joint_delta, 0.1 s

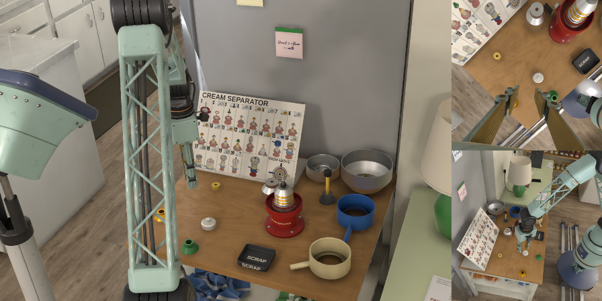R joints 4 30 111 -1 39 76, 716 -54 916, -1 -1 -100, -98 -19 1, 46. Torso joints 24. Base. Camera -825 -172 1992, 84 0 -54, -6 -100 -8

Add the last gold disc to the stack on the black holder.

R461531501517464525500 B500500500
